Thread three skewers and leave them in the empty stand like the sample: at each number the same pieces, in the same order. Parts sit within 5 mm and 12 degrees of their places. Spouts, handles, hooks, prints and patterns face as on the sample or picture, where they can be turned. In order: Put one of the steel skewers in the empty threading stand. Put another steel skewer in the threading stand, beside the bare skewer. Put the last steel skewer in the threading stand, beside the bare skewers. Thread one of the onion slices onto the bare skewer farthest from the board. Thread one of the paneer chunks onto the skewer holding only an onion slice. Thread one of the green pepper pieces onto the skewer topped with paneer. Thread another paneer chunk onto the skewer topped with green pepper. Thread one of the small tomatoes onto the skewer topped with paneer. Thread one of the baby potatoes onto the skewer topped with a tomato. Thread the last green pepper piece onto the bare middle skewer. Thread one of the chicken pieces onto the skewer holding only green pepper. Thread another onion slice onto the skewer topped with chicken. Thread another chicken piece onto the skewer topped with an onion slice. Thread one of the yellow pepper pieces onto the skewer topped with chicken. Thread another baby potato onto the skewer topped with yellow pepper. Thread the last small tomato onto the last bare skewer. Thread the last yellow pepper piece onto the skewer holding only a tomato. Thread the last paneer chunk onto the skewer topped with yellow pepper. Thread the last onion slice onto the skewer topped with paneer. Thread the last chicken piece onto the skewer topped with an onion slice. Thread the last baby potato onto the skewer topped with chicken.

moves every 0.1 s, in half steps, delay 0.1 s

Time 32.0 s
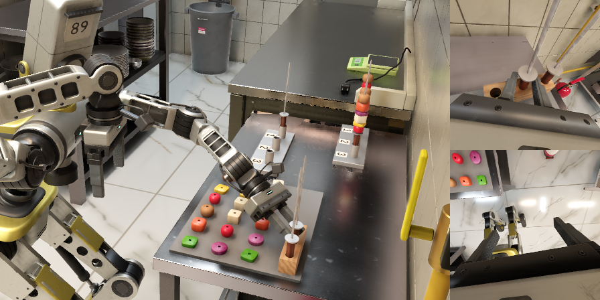C528 R447638475500600500487500401110e384599444 L549687501564547440432500427030e480662598

L500500500500500500492
hold
L500500500500500500493
hold
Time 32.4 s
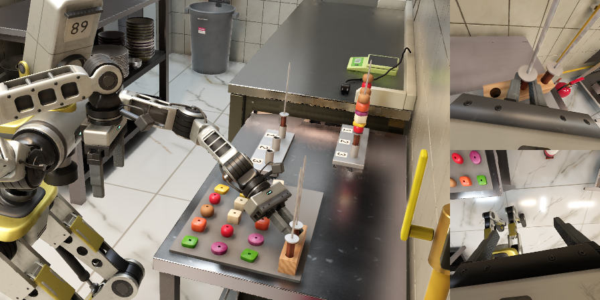C528 R447638475500600500487500401110e384599444 L549687501564547440432500427017e480662598

L500496500500500500493
L500476500
L500450500e506468503
L500426506e509454505
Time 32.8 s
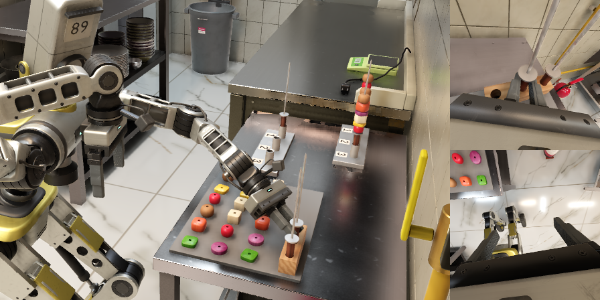C528 R447638475500600500487500401110e384599444 L549684501564547440432500427017e480661598

L499414516500498500500e508454515
L499424548500494500500e508462544
L497444579500490500500
L499472600500488500500
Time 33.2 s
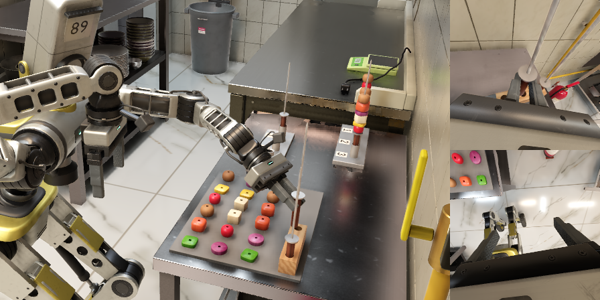C528 R447638474500600500487500401110e384598444 L549668508566547442434500425017e482652602

L498492608500488500500
L498504610499486501500
L496506612499486501500
L496508612500484500500
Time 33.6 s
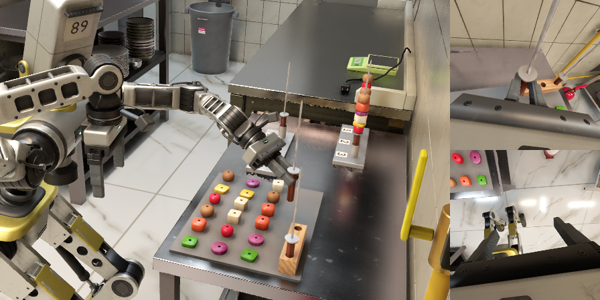C528 R447638475500600500487500401110e384598444 L549666530571547448441500419017e481652622

L498508610500484500500e473502584
L498508610500484500500
L496506612500484500500
L496506612500484500500
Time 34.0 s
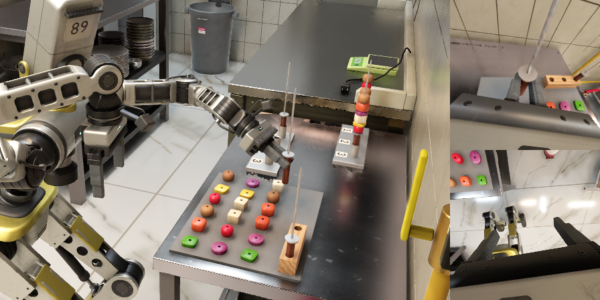C528 R447638475500600500487500401110e384599444 L548667554577547457451500413017e476653640

L498506610500484500500
L498506610500484500500e451494569
L495506611500486500500
L495504611500486500500
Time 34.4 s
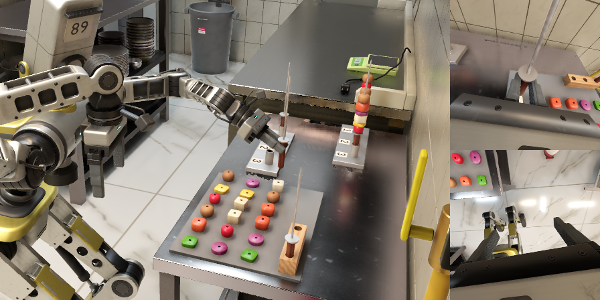C528 R447638475500600500486500401110e384599444 L548668578582547466461500408017e466654655

L496504609501486501500
L496506609501486501500
L496504609500486500500
L496504606500488500500e443486540
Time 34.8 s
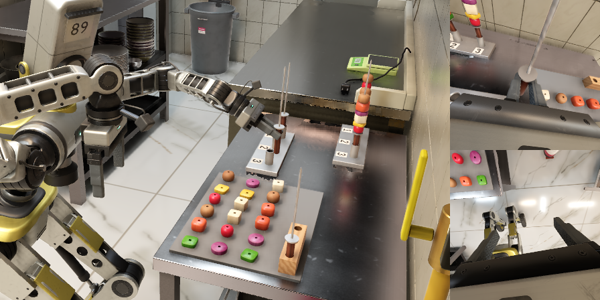C528 R447638475500600500487500401110e384599444 L547669601584547474471500404017e454653668

L496504598500490500500
L495504581500492500500
L498504558
L498500531
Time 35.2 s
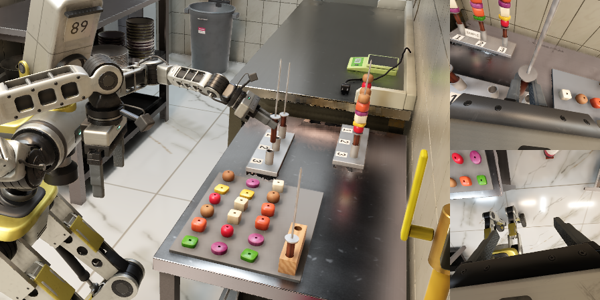C528 R447638475500600500487500401110e384598444 L546670620586547480477500403017e443651675

L499500510
hold
hold
hold
L512502531
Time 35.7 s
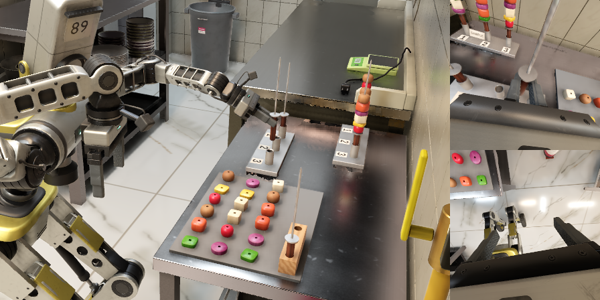C528 R447638475500600500487500401110e384598444 L546670623586547480478500403017e441651676

L523504560
L525508567
L519510550
L511514529
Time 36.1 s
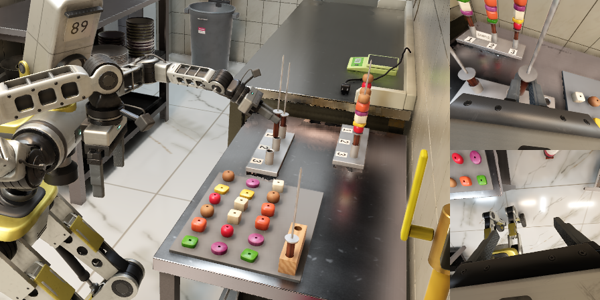C528 R447638475500600500487500401110e384598444 L550671632586547480477500403017e439651677

L505516510
L500518500
L499522499
L500536500
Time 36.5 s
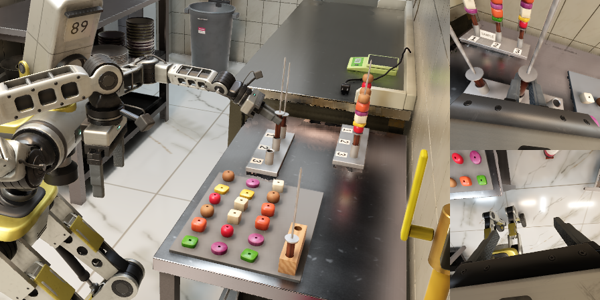C528 R447638475500600500487500401110e384598444 L551675636586547480478500403017e439651677

L500546500
L500546500
L500538500
L500522500
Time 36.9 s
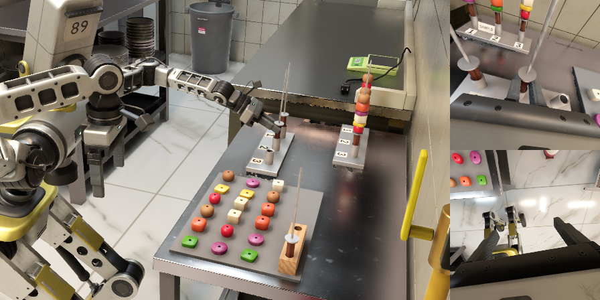C528 R447638475500600500487500401110e384598444 L551683636586547480478500403017e438653677

hold
hold
hold
L500500500500500500521
hold
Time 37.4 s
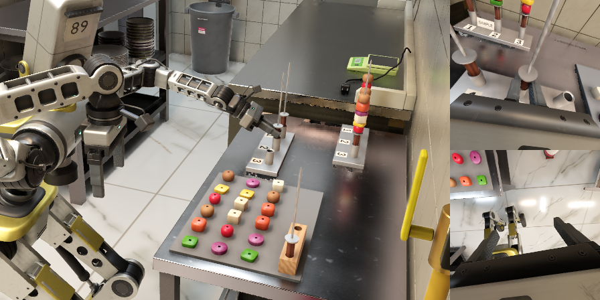C528 R447638475500600500487500401110e384598444 L551686636586547480478500403017e439654677

hold
hold
L484496502
L459492508
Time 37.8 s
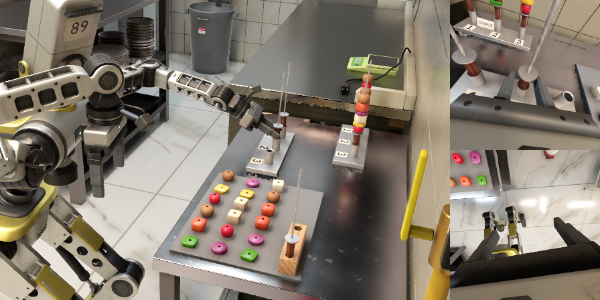C528 R447638475500600500487500401110e384598444 L551686636586547480478500403038e439654677

L434488506
L415484491500504500500
L425486460500508500500
L457492421500510500500
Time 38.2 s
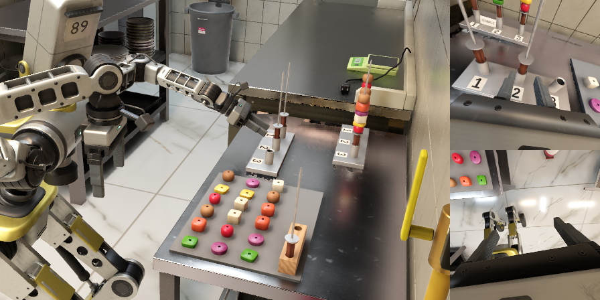C528 R447638475500600500487500401110e384598444 L541684637586547480477500403038e428650681

L484500392500512500500
L498502383500514500500e562518481
L502500384500516500500
L502498384500516500500
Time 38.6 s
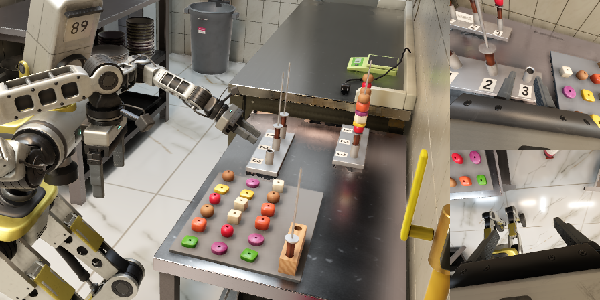C528 R447638475500600500487500401110e384598444 L532683616584547472469500405038e433652680

L502502384499516501500
L502502384500518500500
L502502384500518500500e572522450
L501502385500516500500e570516445
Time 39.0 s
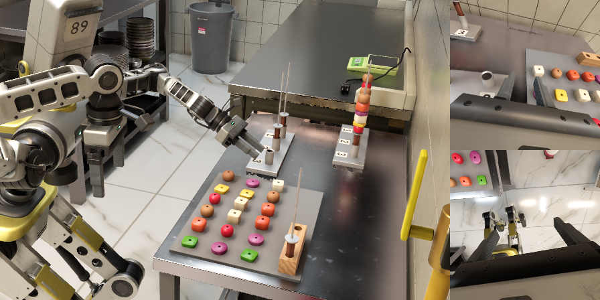C528 R447638475500600500487500401110e384598444 L533683592580547462457500410038e448657672

L502500384500516500500e569516438
L502500384500518500500e564514434
L501500385500518500500e560510430
L501500385500518500500e554510428
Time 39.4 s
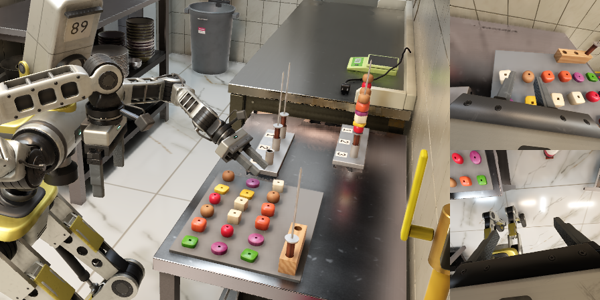C528 R447638475500600500487500401110e384598444 L533683567574547453446500416038e463660659

L501500385500518500500e550508423
L501502385500518500500e546506419
L501500385499516499500e540506417
L501500385499516499500e534504414
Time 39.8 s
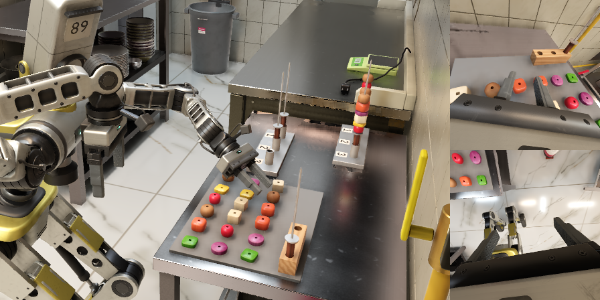C528 R447638475500600500487500401110e384598444 L533683542567547443436500424038e474662642

L501500385500516500500e530498410
L502502387500514500500e524494407
L508504389500512500500
L517506395500512500500
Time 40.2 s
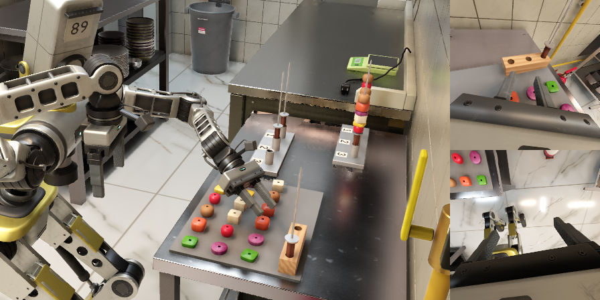C528 R447638475500600500487500401110e384599444 L533684517561547436427500431038e480662622

L521508410500510500500
L523508434500506500500
L520506461
L511502486
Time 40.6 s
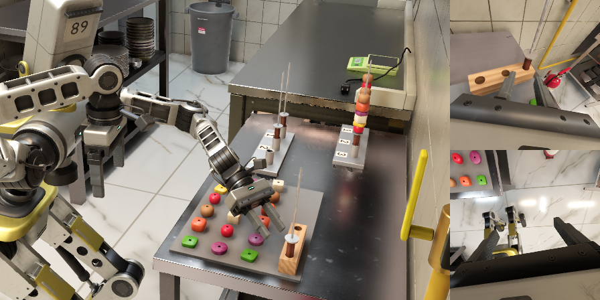C528 R447638474500600500487500401110e384598444 L537685498556547432423500437038e481660603

L504500498499500499500
hold
hold
L510502490
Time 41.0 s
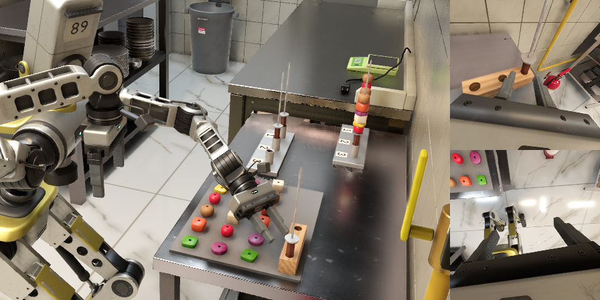C528 R447638475500600500487500401110e384598444 L538685496556547432423500437038e481660601

L519504480
L526506469
L529506467
L523504472
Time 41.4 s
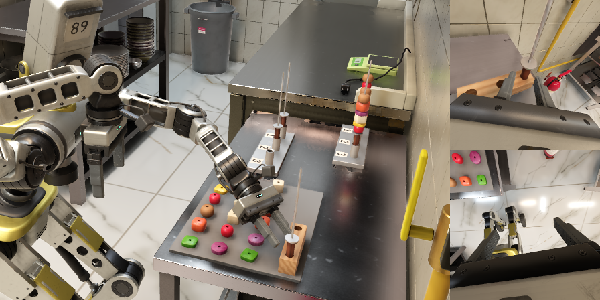C528 R447638475500600500487500401110e384599444 L542686492556547432423500437038e480660595

L516502483
L508502491
L503500497
hold
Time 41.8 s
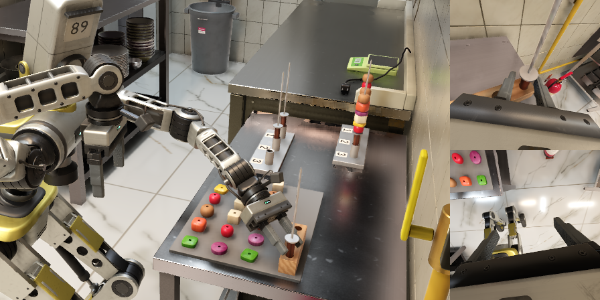C528 R447638475500600500487500401110e384598444 L545687488556547432423500437038e478659588

L500500500500500500492
L500500500
L500500500500500500492
L500500500500500500492
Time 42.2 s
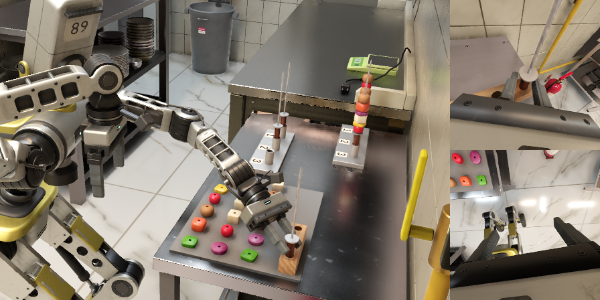C528 R447638475500600500487500401110e384598444 L545687488556547432423500437030e478659588

L500500500500500500492
L500500500500500500492
L500500500500500500492
hold
